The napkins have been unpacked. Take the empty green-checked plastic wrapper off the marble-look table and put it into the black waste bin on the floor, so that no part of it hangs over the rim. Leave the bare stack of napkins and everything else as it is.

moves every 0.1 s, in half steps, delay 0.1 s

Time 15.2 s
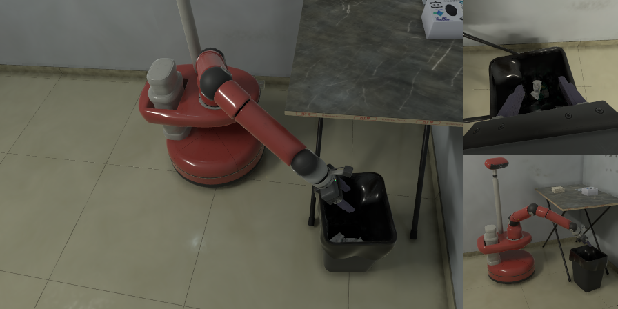C552 R562769402561578488495489401070e466689464

hold
hold
hold
hold
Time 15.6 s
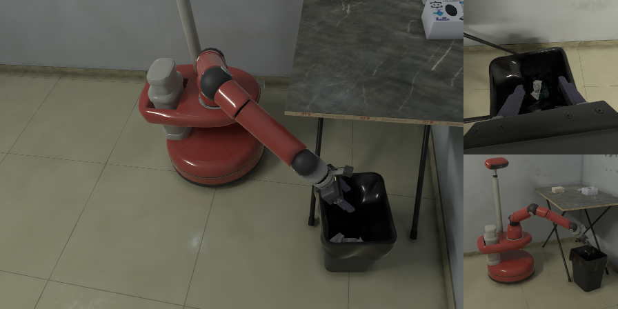C552 R562769402561578489495489401070e466690464

hold
hold
hold
hold
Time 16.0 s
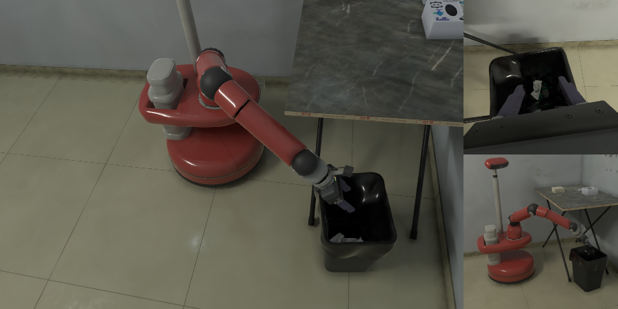C552 R562769402561578489495489401070e466690464

done
